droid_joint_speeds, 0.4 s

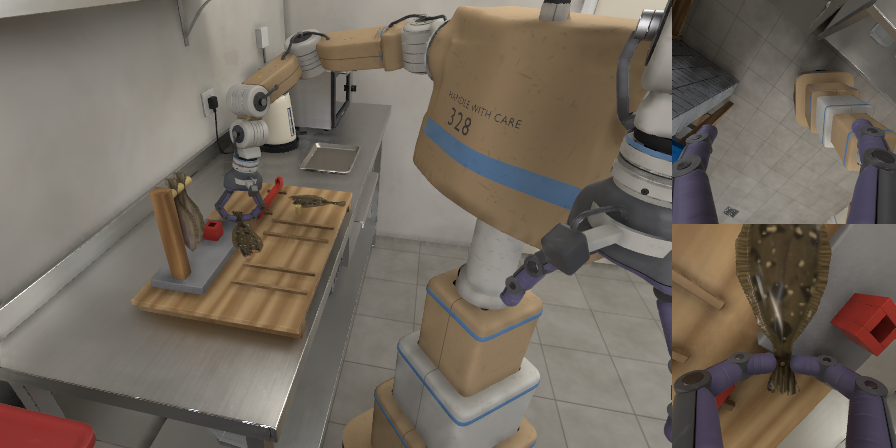R joints 77 59 -99 88 -58 -12 118, 428 -439 971, 23 -1 -97, 97 -4 23, 11, tips 0 -15 129, 0 13 129. L joints -25 137 43 117 -74 40 -119, 321 346 1268, 0 0 -100, 0 -100 0, 126, tips 0 75 146, 0 -74 147. Torso joints 671. Base. Camera 601 453 1531, -38 -75 -54, -89 45 1

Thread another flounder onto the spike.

[0.00, 0.00, 0.00, -0.01, 0.00, 0.00, -0.01, 1.00, 0.000, 0.000, 0.000, 0.000, 0.002, 0.003, 0.00, 0.00, 0.00, 0.00, 0.00, 0.00, 0.00, 0.00, 0.000, 0.000, 0.000, 0.000, 0.000, 0.000, 0.000, 0.000, 0.000, 0.000]
